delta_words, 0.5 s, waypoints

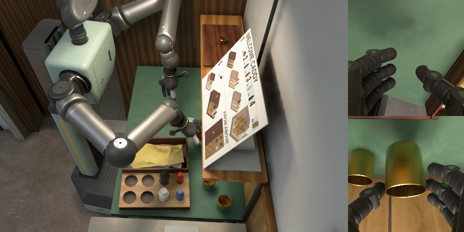R 125 1149 788, 58 81 9, -12 -2 99, 51, tips 0 -36 145, 23 37 147, 0 33 148, -23 37 147. L -20 1092 991, 0 100 0, 31 0 -95, 26, tips 0 22 145, 23 -21 147, 0 -21 147, -23 -21 146. Base. Camera 2065, 0 78 62, 100 0 0

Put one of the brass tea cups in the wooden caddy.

R left 31 up 30 near 12 ccw 9 close 15t500505499i500500500m500494499r500500500 L right 0 open 1t500500500i500500500m500500500r500500500 B500500500
